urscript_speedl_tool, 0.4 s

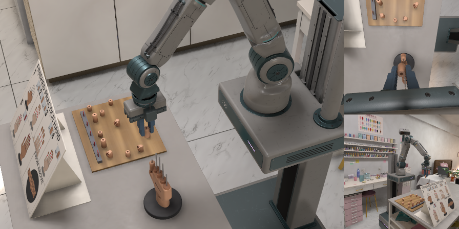R -91 1214 1140, -1 100 0, 90 1 44, 18. Base. Camera 1470, -1 71 70, 100 1 0

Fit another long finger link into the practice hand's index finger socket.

speedl(in_tool([-0.106, 0.010, 0.004, 0.00, 0.00, 0.00]), a=5)
rq_move(233)
set_base([0.000, 0.000, 0.000])
